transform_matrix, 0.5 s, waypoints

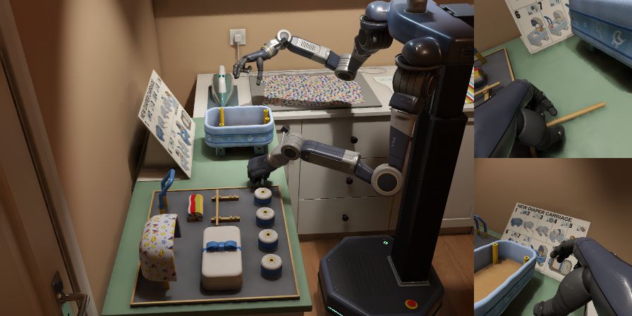R 548 -328 221, 27 55 -79, 91 13 40, 79, tips 15 0 125, 24 94 126, 6 94 125, -10 40 67, -22 39 60. L 526 83 18, -5 -38 -92, -99 13 0, 9, tips 15 -29 125, 15 -63 125, 6 -44 75, -9 -40 66, -21 -39 59. Base. Camera 603 1476 973, 0 -85 -53, -100 2 -3
right matrix: -0.323 0.907 0.271 0.548 0.823 0.129 0.553 -0.328 0.466 0.402 -0.788 0.221; gripper: 0.079; thumb: 0.015 0.000 0.125; index: 0.024 0.094 0.126; middle: 0.006 0.094 0.125; ring: -0.010 0.040 0.067; little: -0.022 0.039 0.060
left matrix: -0.119 -0.992 -0.045 0.526 -0.914 0.127 -0.385 0.083 0.388 -0.005 -0.922 0.018; gripper: 0.009; thumb: 0.015 -0.029 0.125; index: 0.015 -0.063 0.125; middle: 0.006 -0.044 0.075; ring: -0.009 -0.040 0.066; little: -0.021 -0.039 0.059
base: 0.000 0.000 0.000

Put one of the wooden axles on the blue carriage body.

right matrix: -0.321 0.908 0.270 0.549 0.825 0.128 0.551 -0.327 0.465 0.400 -0.790 0.221; gripper: 0.080; thumb: 0.015 -0.001 0.125; little: -0.021 0.038 0.060
left matrix: -0.122 -0.991 -0.054 0.527 -0.914 0.134 -0.383 0.083 0.387 0.002 -0.922 0.018; gripper: 0.000; thumb: 0.015 -0.040 0.125; index: 0.016 -0.056 0.125; middle: 0.006 -0.044 0.074; ring: -0.010 -0.040 0.066
